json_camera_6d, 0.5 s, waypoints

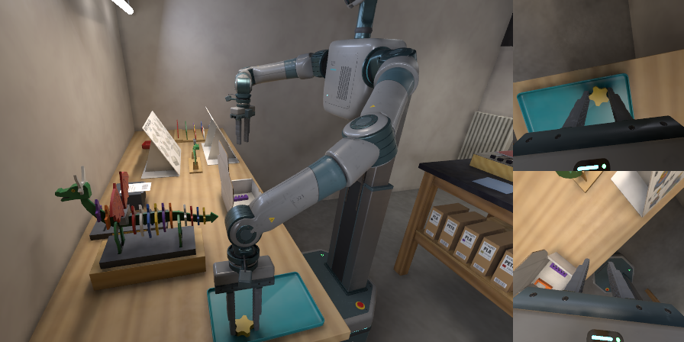R -68 -150 1290, -4 92 40, 62 -29 73, 44. L -29 362 614, 0 96 28, -97 6 -22, 44. Base. Camera 1478, 4 -91 -40
{"right": {"position": [-0.068, -0.150, 1.290], "rotation": [-0.785, -0.275, 0.555, 0.618, -0.294, 0.729], "gripper": 0.044}, "left": {"position": [-0.029, 0.362, 0.614], "rotation": [0.233, 0.270, -0.934, -0.973, 0.061, -0.225], "gripper": 0.044}, "base": [0.000, 0.000, 0.000]}

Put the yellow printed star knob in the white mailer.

{"right": {"position": [-0.069, -0.150, 1.290], "rotation": [-0.785, -0.275, 0.555, 0.618, -0.294, 0.729], "gripper": 0.044}, "left": {"position": [-0.026, 0.286, 0.600], "rotation": [0.159, 0.275, -0.948, -0.987, 0.033, -0.156], "gripper": 0.034}, "base": [0.000, 0.000, 0.000]}
